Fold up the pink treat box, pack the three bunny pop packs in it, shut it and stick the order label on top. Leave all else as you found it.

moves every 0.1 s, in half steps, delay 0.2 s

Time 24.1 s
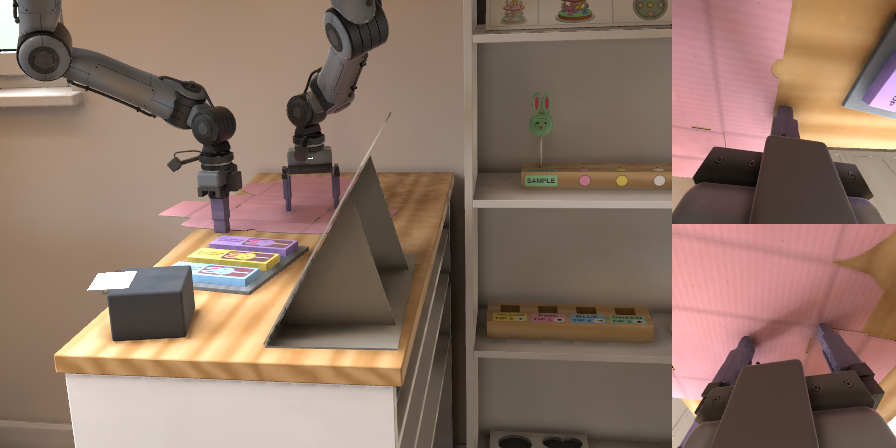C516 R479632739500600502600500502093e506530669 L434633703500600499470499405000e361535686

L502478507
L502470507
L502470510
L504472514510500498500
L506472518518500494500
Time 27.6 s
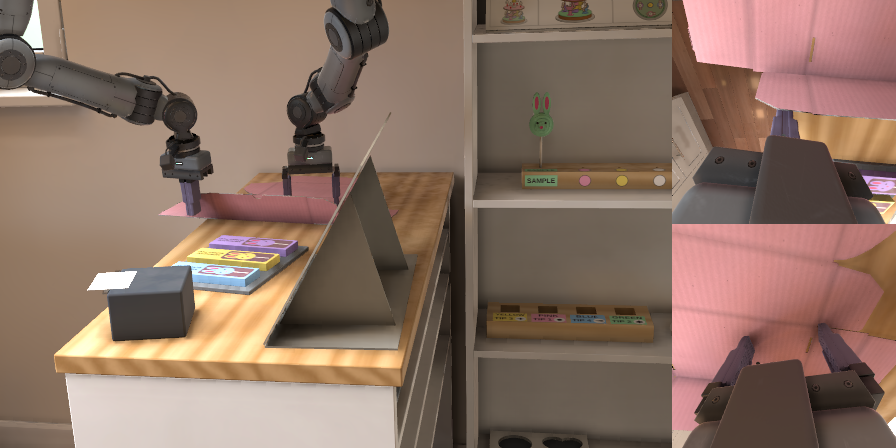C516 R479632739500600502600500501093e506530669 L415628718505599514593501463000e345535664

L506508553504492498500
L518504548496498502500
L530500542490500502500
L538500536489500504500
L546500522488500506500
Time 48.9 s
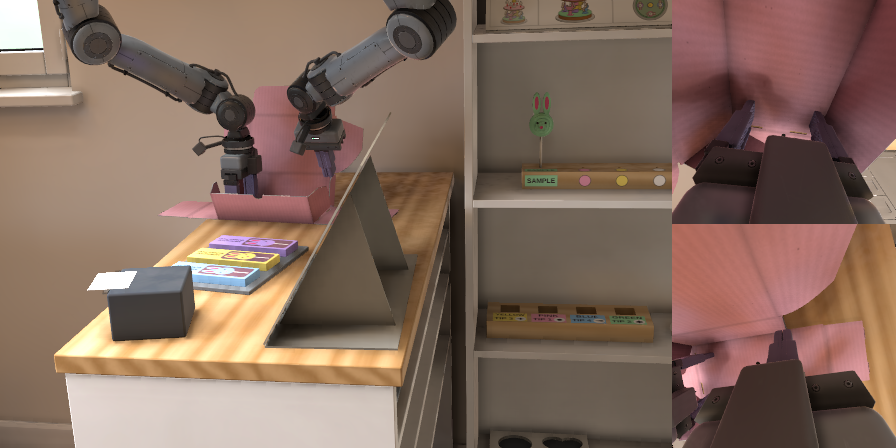C516 R489613739515588546595500469000e533529648 L441632738500600500468500405080e379530701

R505524491
R506526492
hold
hold
hold
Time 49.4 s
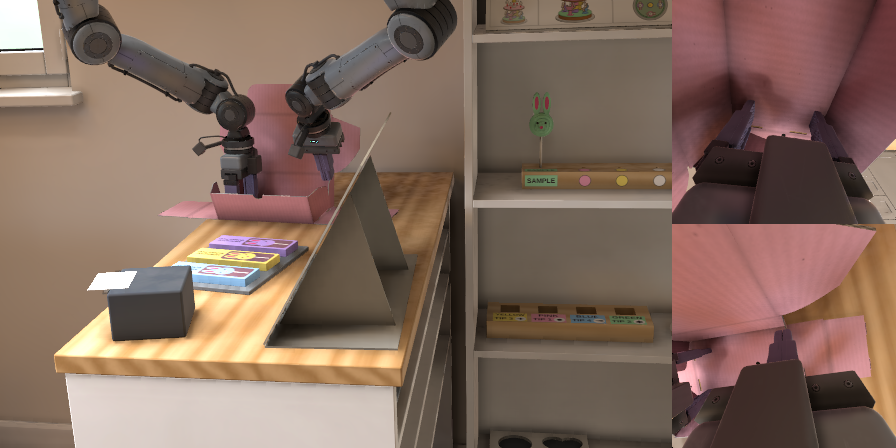C516 R488614736514588546595500470000e533529647 L441632738500600500468500405080e379530701

R505518497503502500500
R499516489504502498500
R496516489504502498500
R497514495506502499500
R497516495
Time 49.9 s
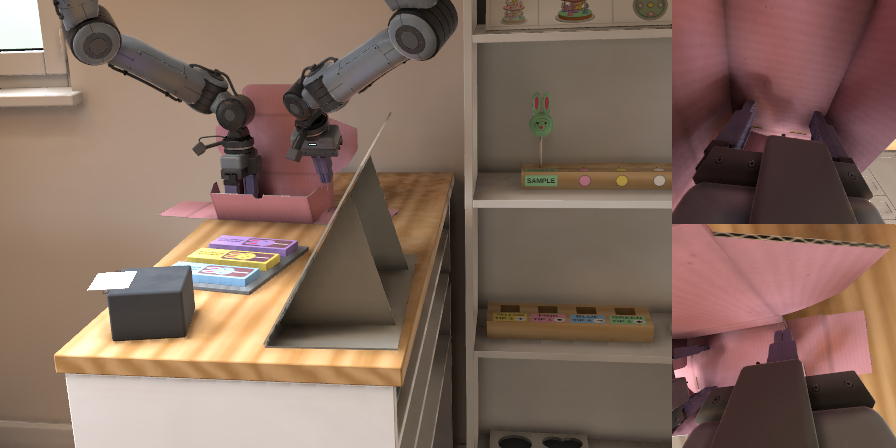C516 R487615734516587547595500469000e533529647 L441632738500600500468500405080e379530701

R498516496503500500500
R498518496
R498520493
R499522492
R499526492
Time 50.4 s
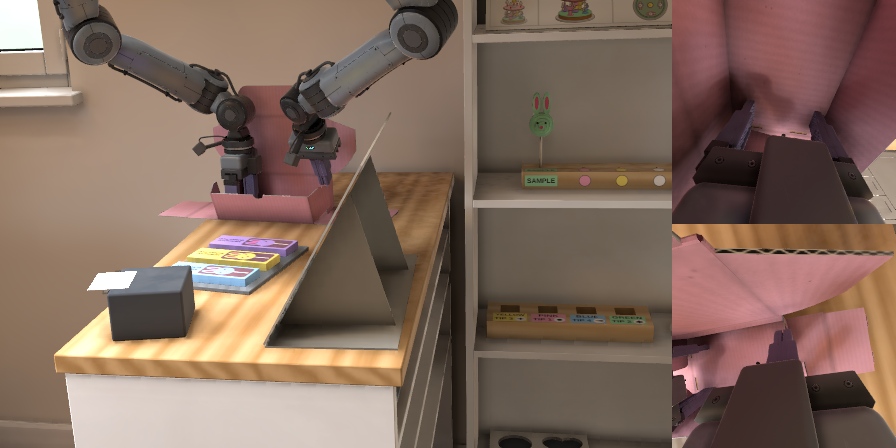C516 R487615733517585549595500468000e534529647 L441632738500600500468500405080e379530701

hold
hold
R502522491 L497494497
L500476500
R503520493 L502448501503498500500
L498428499504498498500
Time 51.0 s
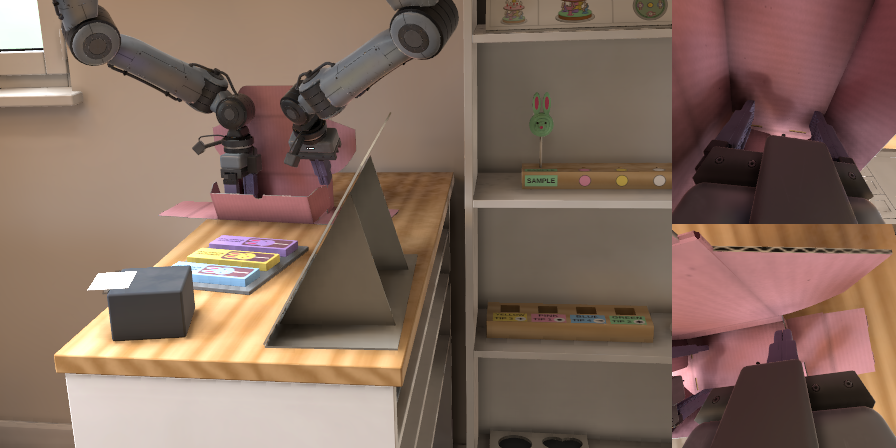C516 R487615733517585550595500468000e534529647 L441630738500600500468500405080e378531701

L492418494507498498500
L483418492510498498500
L462444480513500497500
L445478473513500497500
L455510474510500498500
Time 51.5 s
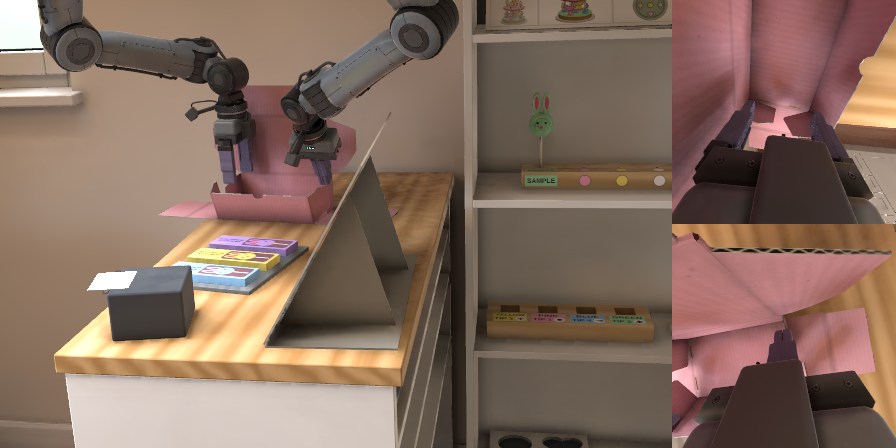C516 R487615733516585550595501468000e534529647 L436610736503600509470510405080e366533695

L474526484
L489522491501500498500
L495514496
L498510496
L498510499
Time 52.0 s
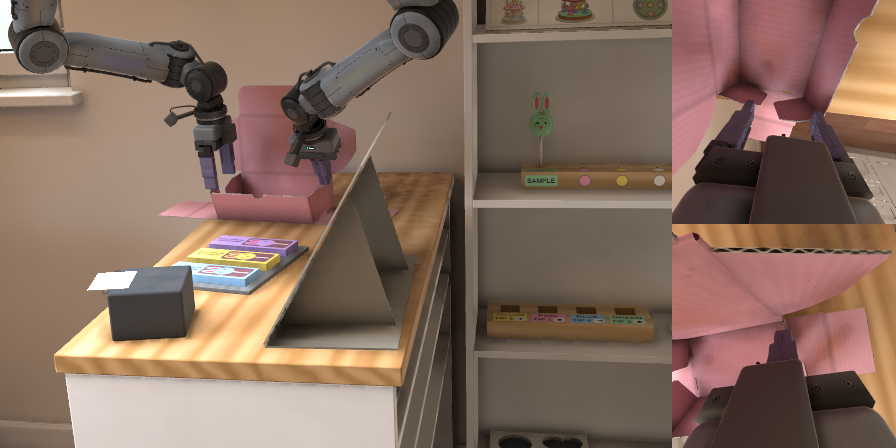C516 R487615733516585550595501468000e534529647 L431614733505599513470514406080e355532693

L504508508
L508508519
L511508524
L511512522
L509514520499500502500
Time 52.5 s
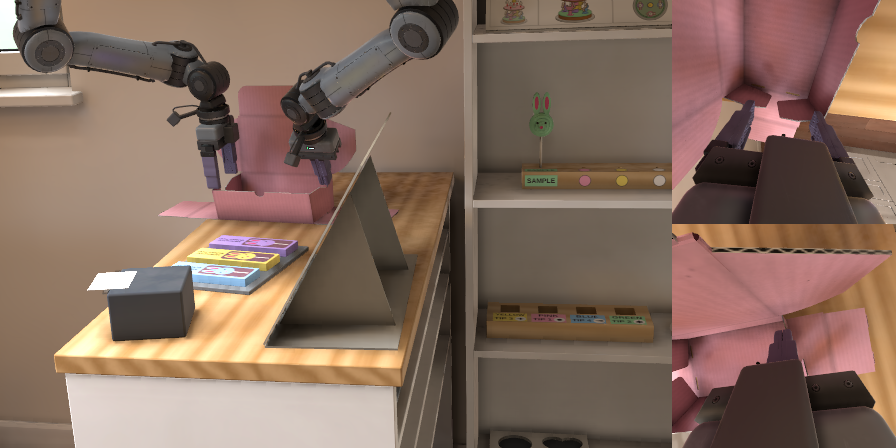C516 R487615733516585550595500468000e534529647 L432613737504599512470513406080e359532695

L507518516494498501500
L503524505487498503500
L500528497483498505500
L499526494490498502500
L499524494500498500500
